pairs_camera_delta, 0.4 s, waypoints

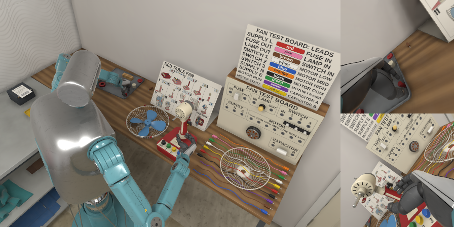R 65 116 1424, -39 -66 64, 87 -3 49, 37, tips 14 21 124, 21 73 125, 4 72 126. L -299 -139 1888, -2 70 71, -43 63 -64, 17, tips 15 -25 124, 15 -69 126, 6 -43 74. Base. Camera 1281, 2 -70 -71

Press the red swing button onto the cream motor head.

R: position x=+0 y=+0 z=+0 grip=+1 thumb thumb_x=+0 thumb_y=+0 thumb_z=+1 index index_x=+0 index_y=+0 index_z=+0 middle middle_x=+0 middle_y=+0 middle_z=+0 | L: position x=+0 y=+3 z=+2 rotation rx=+0.2 ry=+0.0 rz=+0.1 grip=-5 thumb thumb_x=+0 thumb_y=-4 thumb_z=+0 index index_x=+0 index_y=+4 index_z=+0 middle middle_x=+0 middle_y=+0 middle_z=+0 | base forward=+0 left=+0 turn_left=+0.0
